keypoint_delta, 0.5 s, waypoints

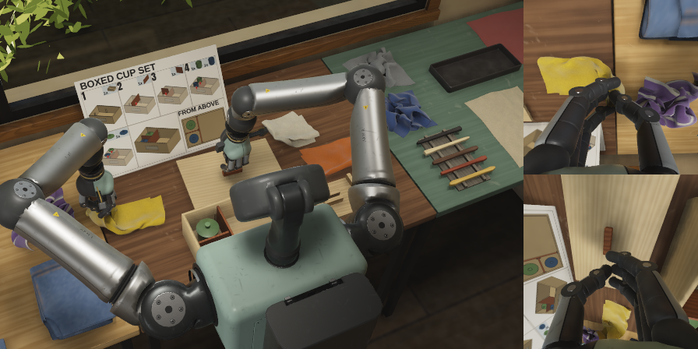R -10 1449 1198, -11 98 18, 51 21 -83, 0, tips 0 -7 145, 23 2 146, 0 8 148, -23 2 146. L -347 1449 1026, 0 100 1, -95 0 -31, 0, tips 0 7 145, 23 4 144, 0 -10 149, -23 4 145. Base. Camera 1554, 4 78 62, 100 -5 0

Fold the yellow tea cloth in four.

R500500500t500503499i500500500m500497499r500500500 L497520485495500498504500501t500491496i500500501m500511496r500500500 B500500500
